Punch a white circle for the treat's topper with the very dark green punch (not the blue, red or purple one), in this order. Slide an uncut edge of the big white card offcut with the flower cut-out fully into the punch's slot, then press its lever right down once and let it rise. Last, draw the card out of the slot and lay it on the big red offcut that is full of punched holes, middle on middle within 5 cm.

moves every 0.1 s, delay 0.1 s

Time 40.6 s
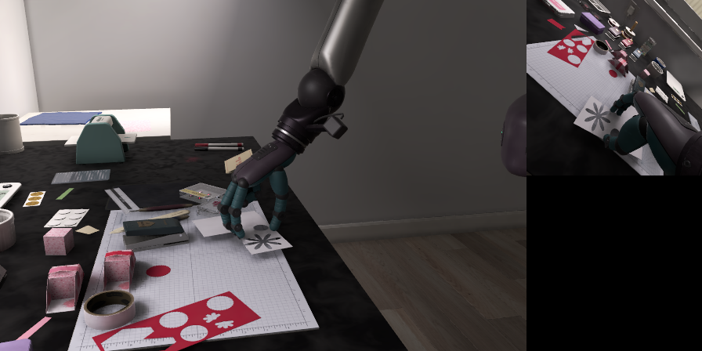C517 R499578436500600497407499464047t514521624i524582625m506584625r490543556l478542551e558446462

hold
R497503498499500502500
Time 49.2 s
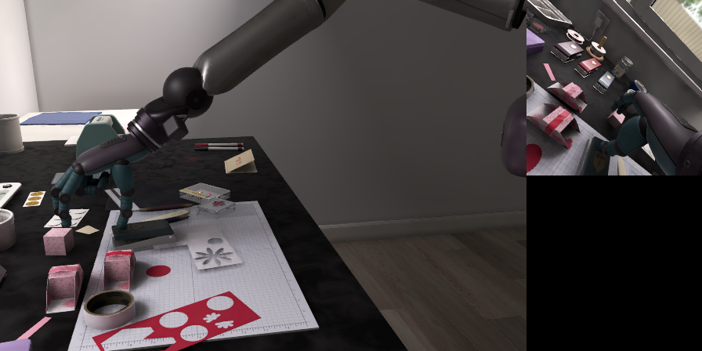C517 R438569425481598494407480470065t516508626i524587625m506588625r490540566l479539560e543476464

R515485501500500500500t500498499e508483504
R525488501500499498500t499500499e511479505
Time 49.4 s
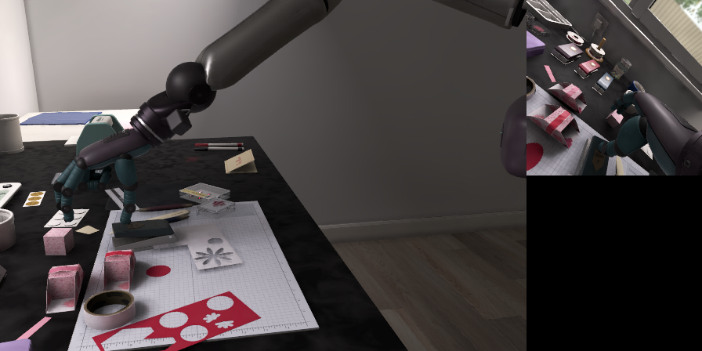C517 R440567425481598495407480470067t516506625i524587625m506588625r490540566l479539560e544472464

R535494502500498496500e514475505
R542498503501497495500e515475505
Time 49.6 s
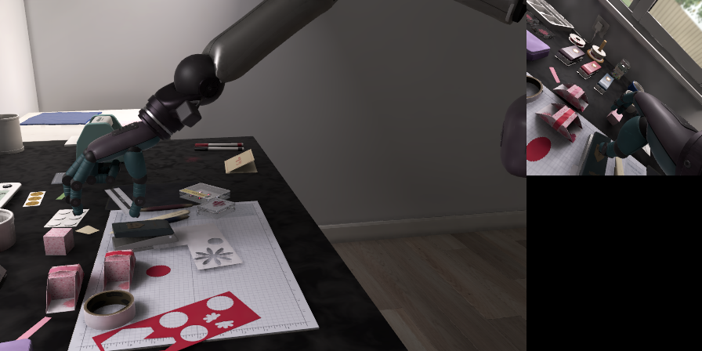C517 R445566426483598494407482469066t516506625i524587625m506588625r490540566l479539560e546468465

R544499502501497494500e516476506
R545500502501497494500e517478506
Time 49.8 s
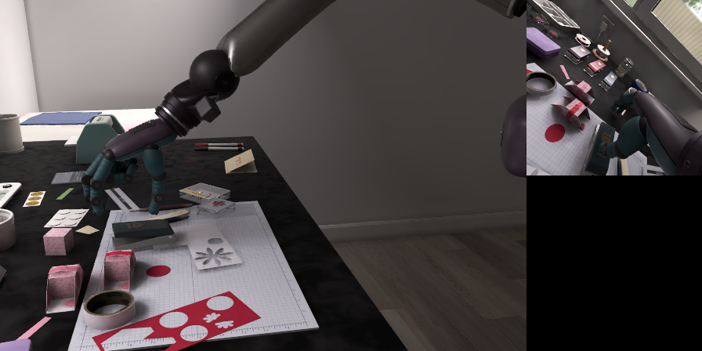C517 R453565426486599495407485467066t515506624i524587625m506588625r490540566l479539560e549462465

R545500502501498494500e517480506
R545500502501498494500
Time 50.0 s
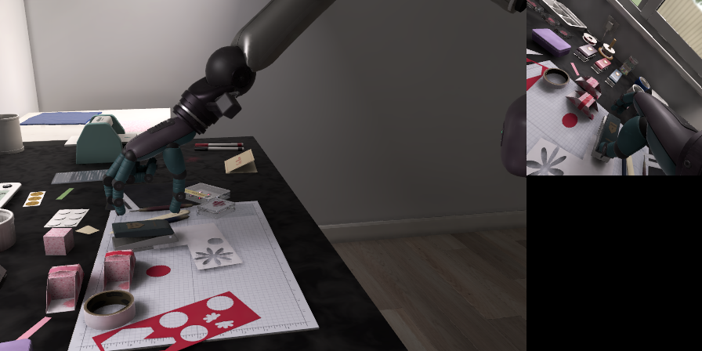C517 R463566427491599496407490466066t515506624i524587625m506588625r490540566l479539560e552458466

R544500502501498494500
R543504502501497494500
